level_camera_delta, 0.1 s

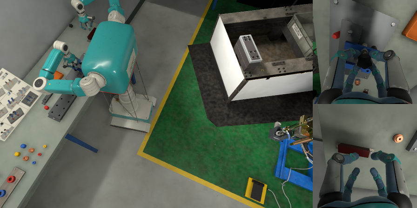R -588 1158 1208, 1 100 0, -84 1 -55, 40, tips 0 -27 123, 27 0 123, 0 27 123, -26 0 123. L -649 1185 844, 1 100 1, -77 1 -63, 30, tips 0 22 122, 22 0 122, 0 -22 123, -21 0 122. Base. Camera 1298, -1 92 40, 100 1 0

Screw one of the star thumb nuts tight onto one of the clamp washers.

R500500500500500500501t500500500i499500500m500499500r500500500 L501505498500500500485t500489495i484500493m500516494r515500493
